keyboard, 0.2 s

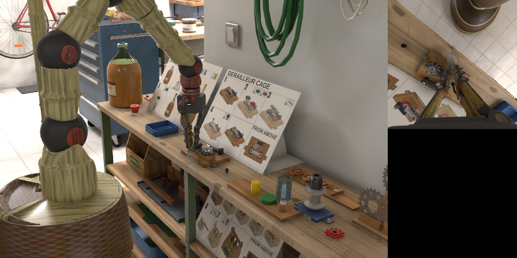R -11 640 1602, 2 100 2, -95 1 32, 11. Base. Camera 708, 0 35 94, 100 1 0

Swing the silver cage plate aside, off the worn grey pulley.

> z11
